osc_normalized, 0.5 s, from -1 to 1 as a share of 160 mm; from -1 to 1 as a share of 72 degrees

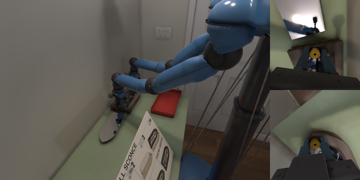R 633 -311 59, 0 0 -100, -94 35 0, 31. L 627 -17 60, 0 0 -100, 94 -35 0, 31. Base. Camera 145 800 766, 34 -78 -53, -92 -38 -4

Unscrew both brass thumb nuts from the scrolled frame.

[0.004, -0.002, 0.007, 0.000, 0.002, -0.334, 0.57, 0.003, -0.001, 0.000, 0.000, 0.002, -0.334, 0.57, 0.000, 0.000, 0.000]
